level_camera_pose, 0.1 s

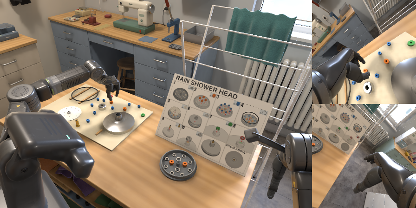R 329 493 374, 0 100 0, 55 0 84, 96, tips 15 -12 123, 21 106 124, 4 106 125, -13 107 122, -28 104 102. L -201 678 1001, 0 100 -1, -51 -1 -86, 18, tips 15 -24 124, 15 -70 126, 7 -43 74, -10 -40 66, -21 -39 60. Base. Camera 748, 2 58 81, 100 -3 0
R582623343500600500555500584096t500500500i500500500m500500500r500500500l500500500 L450670500500600499449499414018t500500500i500500500m500500500r500500500l500500500 B500500500

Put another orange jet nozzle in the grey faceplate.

L446673505499600500447499415018
